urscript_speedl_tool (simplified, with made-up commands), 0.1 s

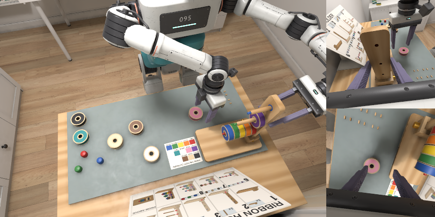R 163 703 374, 0 100 -3, 38 -3 -92, 79. L 363 603 303, -79 57 -21, -25 0 97, 60. Base. Camera 799, -1 88 48, 100 1 0

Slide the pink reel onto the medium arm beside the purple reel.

right: speedl(in_tool([-0.002, -0.090, 0.049, 0.03, -0.86, -0.13]), a=5)
right: rq_move(98)
left: speedl(in_tool([0.000, 0.000, 0.000, 0.00, 0.00, 0.00]), a=5)
left: rq_move(156)
set_base([0.000, 0.000, 0.00])
